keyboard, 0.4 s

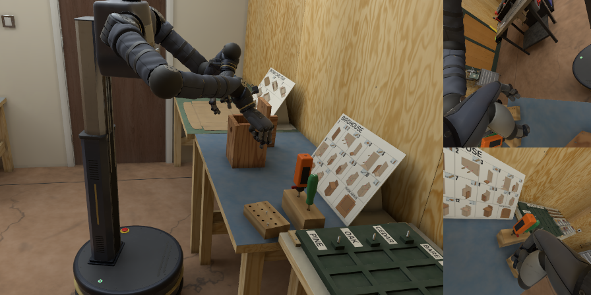R 169 510 1241, 2 100 2, 83 -1 -56, 0, tips 21 44 80, 18 46 124, 6 43 75, -10 40 66, -22 38 59. L 31 432 1413, 28 95 -14, 63 -7 77, 60, tips 15 -10 125, 24 -84 126, 6 -86 125, -10 -40 66, -22 -39 60. Base. Camera 723, 2 39 92, 100 -6 0

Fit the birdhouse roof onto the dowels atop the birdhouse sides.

L> d39 r33 w70 q11 j4 x26 thumb 0 -8 0 index 0 8 0 middle 0 10 0
